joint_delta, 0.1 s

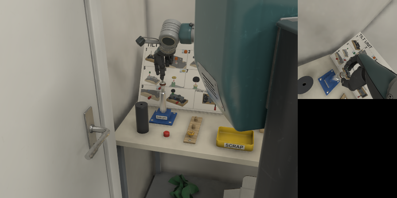R joints 68 10 -80 73 33 -71 68, 661 79 211, 3 1 -100, 100 0 3, 30, tips 16 24 124, 24 69 125, 6 69 124, -10 40 65, -21 39 59. Torso joints 841. Base. Camera -420 279 666, 88 -12 -46, -16 -99 -4

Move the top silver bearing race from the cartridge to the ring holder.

R487502499478492525493500t499499501i500502501m500502501r500500501l500500501 B500500500
